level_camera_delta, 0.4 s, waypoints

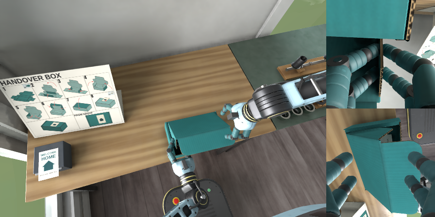R 252 592 217, -7 99 10, 8 11 -99, 70, tips 18 -43 131, 19 43 131, -19 43 131, -19 -43 131. L 62 710 179, -28 16 95, -95 5 -29, 0, tips 18 7 130, 19 -6 130, -19 -7 130, -19 6 130. Base. Camera 1607, 2 91 42, 100 -2 0

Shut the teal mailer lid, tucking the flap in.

R437535476500481493501t500499500i500500500m500500500r500499500 L499500500500500500500t500480488i500527482m500529481r500473482 B500500500
